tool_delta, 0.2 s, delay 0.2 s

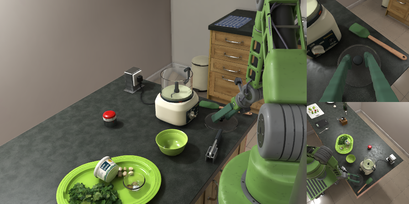R 280 811 1155, -22 77 60, 94 0 35, 42. Camera 1733, -3 53 85, 100 5 0

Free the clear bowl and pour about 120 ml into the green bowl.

R502500497500500500508
